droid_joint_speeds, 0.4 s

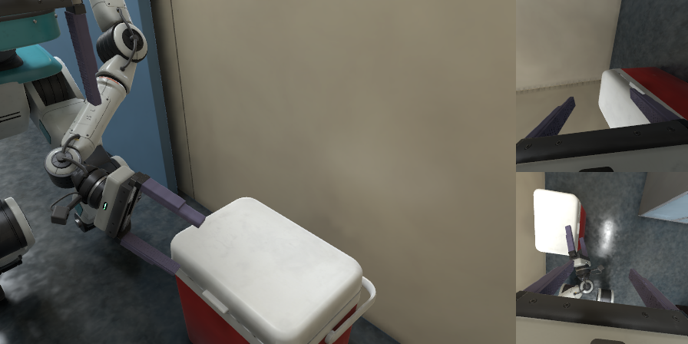R joints 86 17 -80 80 -96 98 -117, 505 -55 733, 0 0 -100, 0 -100 0, 128. L joints 30 -1 -77 52 -37 -74 27, 563 87 445, 83 36 -42, -35 -25 -90, 128. Torso joints 143. Camera 1034 -186 940, -60 59 -54, 70 71 -1

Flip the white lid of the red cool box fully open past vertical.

[0.00, 0.00, 0.00, 0.00, 0.00, 0.00, 0.00, 0.00, 0.03, -0.34, -0.12, -0.57, -0.14, 0.06, 0.08, 0.00, 0.000]
